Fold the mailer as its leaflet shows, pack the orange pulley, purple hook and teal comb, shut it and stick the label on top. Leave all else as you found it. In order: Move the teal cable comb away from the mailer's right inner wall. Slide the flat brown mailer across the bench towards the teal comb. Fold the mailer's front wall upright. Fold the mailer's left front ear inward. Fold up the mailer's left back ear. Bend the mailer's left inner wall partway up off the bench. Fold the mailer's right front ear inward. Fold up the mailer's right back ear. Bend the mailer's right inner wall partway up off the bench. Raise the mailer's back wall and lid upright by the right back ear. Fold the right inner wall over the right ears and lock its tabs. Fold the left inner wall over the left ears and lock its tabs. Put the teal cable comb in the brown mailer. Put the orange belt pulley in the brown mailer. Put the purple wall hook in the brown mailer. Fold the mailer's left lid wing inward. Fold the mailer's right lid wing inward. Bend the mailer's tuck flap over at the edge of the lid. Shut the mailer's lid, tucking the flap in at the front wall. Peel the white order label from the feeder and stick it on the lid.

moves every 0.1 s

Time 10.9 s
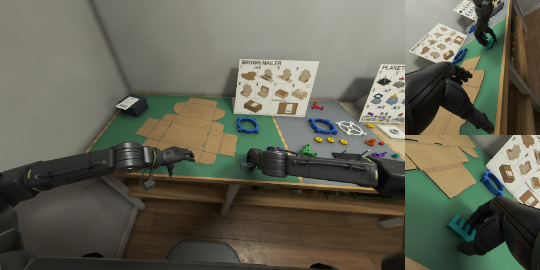C547 R550631325500600502510498599033t512510605i518556606m504555605r490555602l477555592e615567272 L480616313518598511418521447081t513510603i518411604m503411605r489410602l476412586e382576271 E502547

Ri500494500m500495500r500495500l500495500
Rt500508500i500494500m500495500r500495500l500495500
R500500500t500509500i500493500m500495500r500495500l500495500
R500496500t500504500i500496500m500494500r500495500l500495500
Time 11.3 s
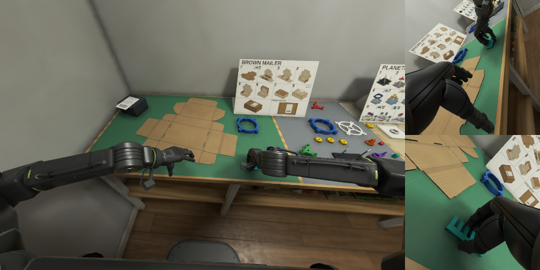C547 R550631325500600502510498599025t512512605i518550606m503550606r490550603l476549592e615567272 L480616313518598511418521447081t513510603i518411604m503411605r489410602l476412586e382576271 E502547

R502489500t501510498i500496498m500499499r500494500
R508476499t501518497i500493497m500498498r500498499
R518466497t501525494i499490496m500497497r500497499
R536470494i499489496m500495498r500496498
